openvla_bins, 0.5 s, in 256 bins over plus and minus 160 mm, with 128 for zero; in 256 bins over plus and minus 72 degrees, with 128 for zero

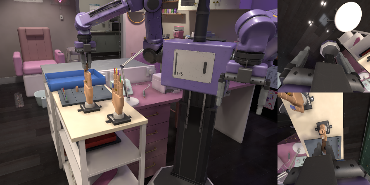R -266 -136 1037, -2 94 35, -88 15 -46, 16. L 288 36 585, -2 94 35, -86 -19 47, 94. Base. Camera 475, 2 -94 -35

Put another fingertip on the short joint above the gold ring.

128 143 133 128 128 129 1 128 128 128 128 128 128 255 128 128 128
